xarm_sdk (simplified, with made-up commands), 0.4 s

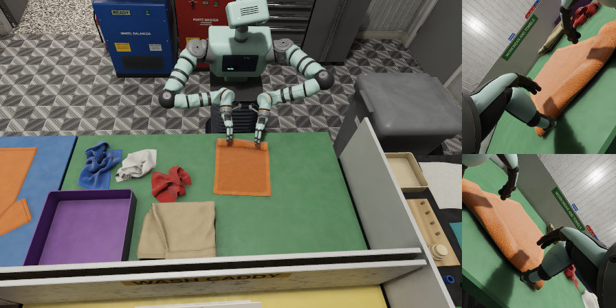R 490 -74 848, 37 -4 -93, 93 5 37, 62, tips 13 2 104, 18 76 105, 4 77 105. L 510 75 847, 35 -4 -94, -90 26 -35, 63, tips 13 -2 104, 18 -76 105, 4 -79 105. Base. Camera 1381 -171 1953, -58 8 -81, 6 100 5
right.set_servo_cartesian([489.8, -74.2, 848.5, 158.4, 3.3, 91.6])
right.set_gripper_position(656)
right.move_thumb(12.9, 1.8, 104.5)
right.move_index(17.5, 76.0, 105.3)
right.move_middle(3.9, 77.2, 104.9)
left.set_servo_cartesian([510.0, 74.6, 846.8, -159.7, 3.3, -104.9])
left.set_gripper_position(663)
left.move_thumb(13.2, -2.1, 104.2)
left.move_index(17.8, -76.3, 105.3)
left.move_middle(3.8, -78.8, 105.0)
base.move(0.0, 0.0, 0.0)

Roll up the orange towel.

right.set_servo_cartesian([483.5, -73.8, 831.5, 156.7, 3.5, 91.5])
right.set_gripper_position(517)
right.move_thumb(12.9, 8.3, 104.5)
right.move_index(17.5, 69.3, 105.3)
right.move_middle(3.9, 70.8, 104.9)
left.set_servo_cartesian([504.8, 74.8, 830.0, -158.3, 3.3, -104.9])
left.set_gripper_position(541)
left.move_thumb(13.2, -10.5, 104.2)
left.move_index(17.8, -70.6, 105.3)
left.move_middle(3.8, -73.8, 105.0)
base.move(-0.1, 0.0, 0.0)
